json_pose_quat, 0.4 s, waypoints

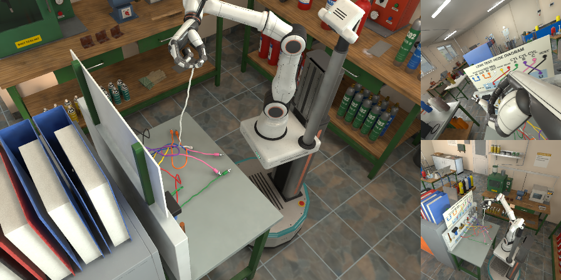R 482 42 645, -12 87 -48, 99 14 0, 0, tips 24 58 155, 26 77 156, 10 64 89, -15 61 80, -31 60 72. Base. Camera 831 953 1409, -26 -58 -77, -92 39 1
{"arm": {"position": [0.482, 0.042, 0.645], "rotation": [0.385, -0.565, -0.649, -0.334], "gripper": 0.000, "thumb": [0.024, 0.058, 0.155], "index": [0.026, 0.077, 0.156], "middle": [0.010, 0.064, 0.089], "ring": [-0.015, 0.061, 0.080], "little": [-0.031, 0.060, 0.072]}, "base": [0.000, 0.000, 0.000]}

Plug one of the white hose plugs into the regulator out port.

{"arm": {"position": [0.483, 0.045, 0.653], "rotation": [0.385, -0.565, -0.648, -0.336], "thumb": [0.026, 0.072, 0.147], "index": [0.029, 0.064, 0.148], "middle": [0.009, 0.064, 0.090], "ring": [-0.015, 0.062, 0.079], "little": [-0.030, 0.059, 0.073]}}
